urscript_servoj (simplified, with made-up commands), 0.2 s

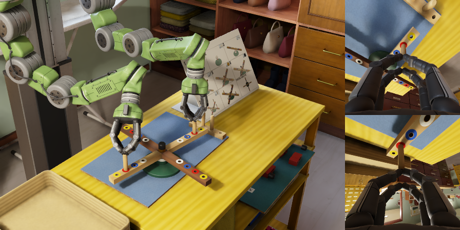R joints -21 11 42 67 90 127 105, 623 -176 161, 41 -59 -70, 83 56 1, 0, tips 18 -7 146, 18 6 147, -18 5 146, -18 -8 146. L joints -4 28 59 23 55 -132 -92, 651 136 155, 9 -11 -99, 83 56 1, 0, tips 18 7 145, 18 -6 146, -18 -7 146, -18 6 146. Torso joints 712. Base. Camera 1480 -918 987, -56 64 -53, 75 67 1
right: servoj([-0.3672, 0.1934, 0.7283, 1.1712, 1.5639, 2.2154, 1.8313])
right: rq_move(255)
right: set_thumb([0.018, -0.007, 0.146])
right: set_index([0.018, 0.006, 0.147])
right: set_middle([-0.018, 0.005, 0.146])
right: set_ring([-0.018, -0.008, 0.146])
left: servoj([-0.0613, 0.4917, 1.0249, 0.4082, 0.9561, -2.3039, -1.6067])
left: rq_move(255)
left: set_thumb([0.018, 0.007, 0.145])
left: set_index([0.018, -0.006, 0.146])
left: set_middle([-0.018, -0.007, 0.146])
left: set_ring([-0.018, 0.006, 0.146])
set_torso([0.712])
set_base([0.000, 0.000, 0.0000])

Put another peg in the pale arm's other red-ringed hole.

right: servoj([-0.3620, 0.1986, 0.6911, 1.1650, 1.5967, 2.1809, 1.8705])
right: set_thumb([0.018, 0.014, 0.134])
right: set_index([0.018, -0.026, 0.126])
right: set_middle([-0.018, -0.025, 0.127])
right: set_ring([-0.018, 0.022, 0.127])
left: servoj([-0.0586, 0.4908, 0.9760, 0.4230, 0.9283, -2.2612, -1.6398])
left: set_thumb([0.018, 0.002, 0.144])
left: set_index([0.018, 0.001, 0.143])
left: set_middle([-0.018, 0.001, 0.143])
left: set_ring([-0.018, -0.002, 0.143])
set_torso([0.711])
set_base([0.000, 0.000, 0.0002])
